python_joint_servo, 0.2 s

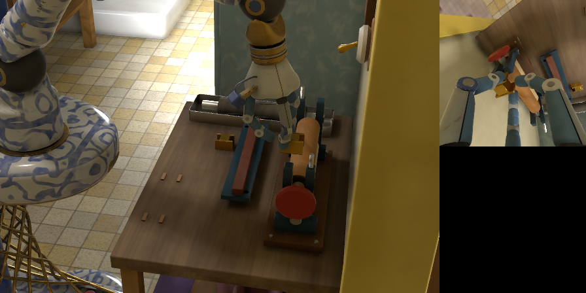R joints 20 30 13 77 -5 66 -130, 603 -105 223, 14 1 -99, -52 85 -6, 23, tips 0 -23 147, 11 6 142, -20 13 147. Torso joints 473. Base. Camera 726 -1081 840, -19 82 -55, 97 22 0
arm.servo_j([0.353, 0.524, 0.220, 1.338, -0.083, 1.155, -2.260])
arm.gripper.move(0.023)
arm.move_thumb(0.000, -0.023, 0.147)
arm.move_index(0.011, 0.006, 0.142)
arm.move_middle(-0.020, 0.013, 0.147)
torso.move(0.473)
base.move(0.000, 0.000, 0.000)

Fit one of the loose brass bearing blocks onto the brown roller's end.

arm.servo_j([0.344, 0.550, 0.223, 1.299, -0.087, 1.142, -2.261])
arm.gripper.move(0.008)
arm.move_thumb(0.000, -0.014, 0.143)
arm.move_index(0.010, 0.006, 0.142)
arm.move_middle(-0.012, 0.001, 0.142)
